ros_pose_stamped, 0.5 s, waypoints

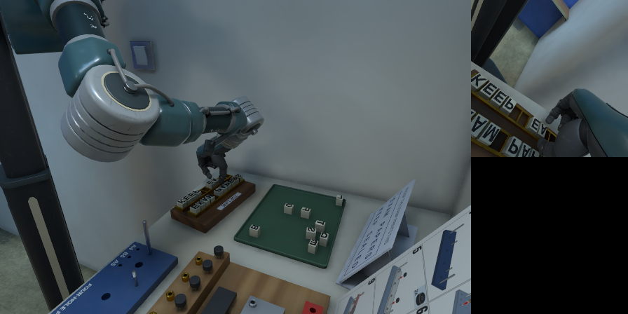R 314 -221 55, 17 9 -98, -33 94 3, 13, tips 15 26 124, 15 67 125, 7 42 70, -10 40 63, -22 40 55. Base. Camera -39 -849 439, 51 76 -41, 82 -57 -2
pose: {position: {x: 0.3143, y: -0.2208, z: 0.0554}, orientation: {x: -0.165, y: 0.982, z: 0.033, w: 0.092}}
gripper: {position: 0.0132}
thumb: {thumb_x: 0.0147, thumb_y: 0.0265, thumb_z: 0.1240}
index: {index_x: 0.0153, index_y: 0.0674, index_z: 0.1252}
middle: {middle_x: 0.0069, middle_y: 0.0421, middle_z: 0.0702}
ring: {ring_x: -0.0097, ring_y: 0.0402, ring_z: 0.0628}
little: {little_x: -0.0219, little_y: 0.0398, little_z: 0.0552}
base: {forward: 0.0000, left: 0.0000, turn_left: 0.000}

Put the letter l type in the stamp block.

pose: {position: {x: 0.3686, y: -0.2786, z: 0.0964}, orientation: {x: -0.004, y: 0.997, z: 0.013, w: 0.075}}
gripper: {position: 0.0139}
thumb: {thumb_x: 0.0148, thumb_y: 0.0265, thumb_z: 0.1240}
index: {index_x: 0.0153, index_y: 0.0671, index_z: 0.1252}
middle: {middle_x: 0.0059, middle_y: 0.0433, middle_z: 0.0736}
ring: {ring_x: -0.0097, ring_y: 0.0402, ring_z: 0.0655}
little: {little_x: -0.0217, little_y: 0.0397, little_z: 0.0586}
base: {forward: 0.0000, left: 0.0001, turn_left: 0.000}
